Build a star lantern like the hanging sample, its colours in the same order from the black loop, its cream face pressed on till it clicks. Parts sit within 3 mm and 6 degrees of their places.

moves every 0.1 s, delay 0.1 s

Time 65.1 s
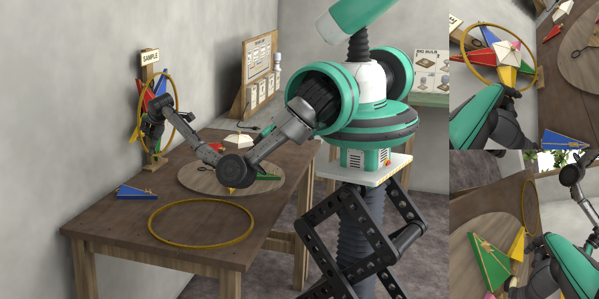C519 R532655681440577522466500406045t516506624i515588626m507543574r490540566l479539559e647609715 L439633650468594512501513401072t515512623i515394624m506456574r490460566l479461560e508625571

L495530485494515508500e505504491
L496527486495513507500e504503492
L497522488496512506500e504503493
L498518490497510505500
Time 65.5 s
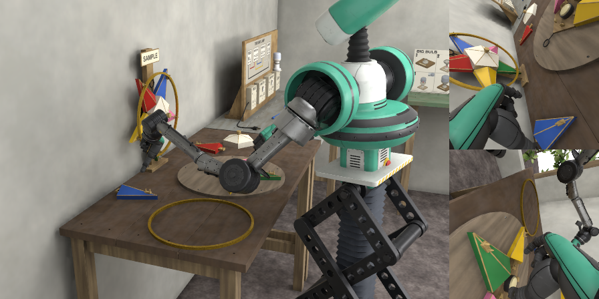C519 R532655681440577522466500406045t516506624i515588626m507543574r490540566l479539559e647609715 L436646644460591513479504402072t515512623i515394624m506456574r490460566l479461560e510627567

L499514492498508505500
L499510494499505503500
L499506496499503502500
hold
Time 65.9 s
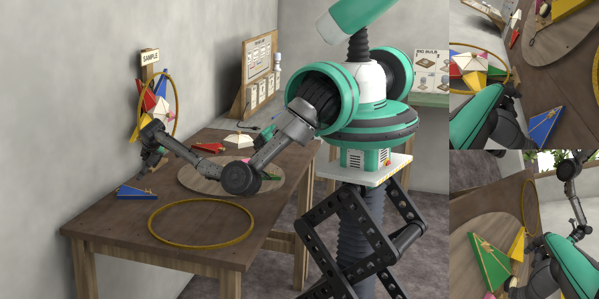C519 R532655681440577522466500406045t516506624i515588626m507543574r491540566l479539559e647609715 L435651641456588515468500405072t515512623i515394624m506456574r490460566l479461560e511627564

hold
hold
L495506502t500497501i500503501
L488512504t500491502i500509502
L484516506t500489501i500511501
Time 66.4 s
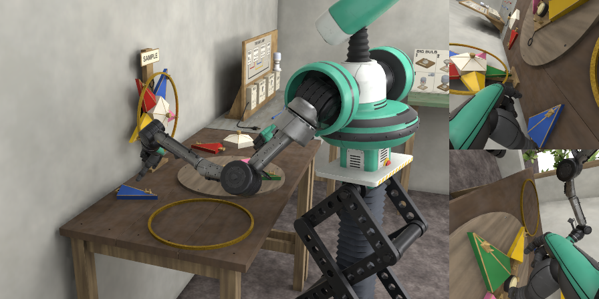C519 R532655681440577522466500406045t516506624i515588626m507543574r491540566l479539559e647609715 L434653641455588515468500405069t515511624i515396624m506456574r490460566l479461560e510627566

L482518507t500495500i500506500
L481519507t500497500i500504500
L481518507i500503500
L484515506t500490501i500511501m500500498r500500498l500499498
